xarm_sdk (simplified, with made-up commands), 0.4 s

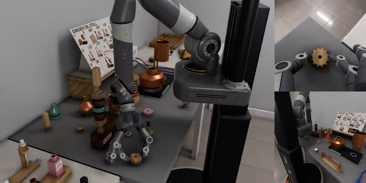R 297 288 811, -24 52 -82, 90 43 1, 45, tips 0 -36 176, 30 97 175, 0 32 178, -30 106 171. Base. Camera 165 1052 1477, 14 -88 -44, -99 -16 0
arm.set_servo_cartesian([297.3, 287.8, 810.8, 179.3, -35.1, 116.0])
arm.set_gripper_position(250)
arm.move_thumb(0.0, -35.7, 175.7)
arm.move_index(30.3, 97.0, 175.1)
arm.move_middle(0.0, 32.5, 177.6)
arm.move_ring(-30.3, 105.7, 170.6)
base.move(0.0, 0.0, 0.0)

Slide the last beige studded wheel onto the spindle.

arm.set_servo_cartesian([295.0, 280.1, 881.1, 180.1, -35.2, 116.0])
arm.set_gripper_position(169)
arm.move_thumb(0.0, -23.2, 172.9)
arm.move_index(30.3, 94.0, 176.5)
arm.move_middle(0.0, 14.5, 172.6)
arm.move_ring(-30.3, 95.1, 176.3)
